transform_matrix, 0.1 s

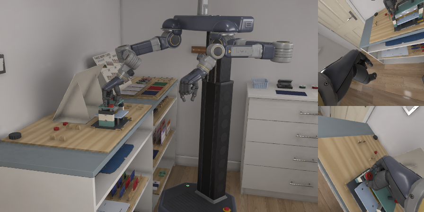R 591 -39 138, 0 -1 -100, 93 -37 0, 19, tips 15 24 125, 14 73 127, 7 44 75, -10 40 66, -21 39 59. L 387 300 209, 0 0 -100, -94 34 0, 12, tips 15 -28 124, 15 -66 125, 6 -44 74, -10 -40 66, -22 -39 59. Base. Camera 1334 1346 569, -58 -77 -27, -80 60 1
right matrix: 0.369 0.929 -0.004 0.591 0.929 -0.369 -0.007 -0.039 -0.008 -0.001 -1.000 0.138; gripper: 0.019; thumb: 0.015 0.024 0.125; index: 0.014 0.073 0.127; middle: 0.007 0.044 0.075; ring: -0.010 0.040 0.066; little: -0.021 0.039 0.059
left matrix: -0.339 -0.941 -0.003 0.387 -0.941 0.339 0.004 0.300 -0.002 0.004 -1.000 0.209; gripper: 0.012; thumb: 0.015 -0.028 0.124; index: 0.015 -0.066 0.125; middle: 0.006 -0.044 0.074; ring: -0.010 -0.040 0.066; little: -0.022 -0.039 0.059
base: 0.000 0.000 0.000

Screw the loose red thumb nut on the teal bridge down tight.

right gripper: 0.008; thumb: 0.015 0.033 0.125; index: 0.015 0.062 0.127; ring: -0.010 0.040 0.065
left matrix: -0.339 -0.941 -0.003 0.387 -0.941 0.339 0.005 0.300 -0.003 0.005 -1.000 0.209; ring: -0.010 -0.041 0.065; little: -0.021 -0.039 0.059
